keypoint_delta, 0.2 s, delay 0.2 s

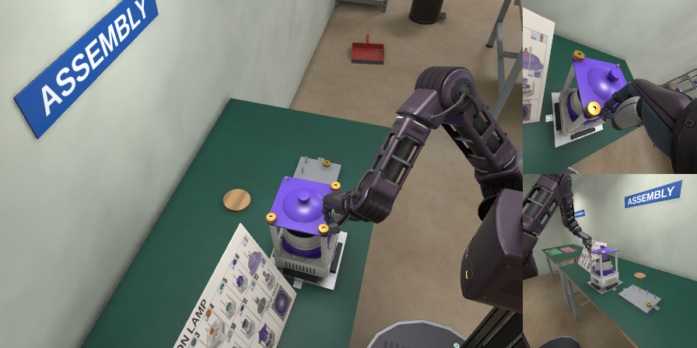R 138 850 605, 0 100 0, -43 0 90, 0, tips 13 36 103, 19 42 104, 3 38 103, -8 34 52, -17 33 48. Base. Camera 1124, -3 74 67, 100 3 0

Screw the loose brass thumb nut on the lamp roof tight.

R497473498516499474487499523t499479502i501521502m502525502r500500500l500499501 B500500500
